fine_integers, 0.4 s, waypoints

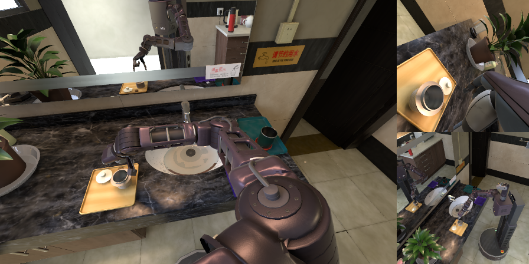R 533 -73 146, 27 -20 -94, 63 78 2, 48, tips 13 -2 105, 13 80 106, 5 37 62, -8 34 56, -18 33 50. Base. Head -44 46. Camera 109 -58 637, 49 -48 -72, -70 -71 0
53321,-7347,14575,9460,26440,-1334,4841,1280,-244,10481,1280,8048,10574,496,3666,6228,-843,3380,5551,-1798,3306,5027,0,0,0,-7759,8076

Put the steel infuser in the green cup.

54255,-4641,11001,8400,26767,-1336,4799,1276,-235,10483,1284,8065,10571,497,3667,6238,-845,3382,5555,-1774,3308,5036,8,1,3,-7745,8075
